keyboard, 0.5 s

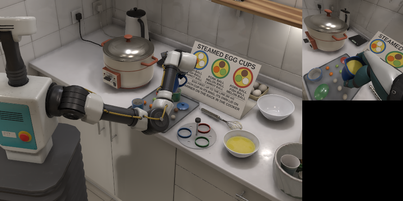R 97 1053 1600, -34 94 8, 19 -2 98, 64, tips 16 5 126, 22 82 126, 4 85 126, -12 80 122, -27 88 110. Base. Camera 1236, 0 59 81, 100 0 0

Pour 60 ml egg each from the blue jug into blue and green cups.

> d1 f1 x15
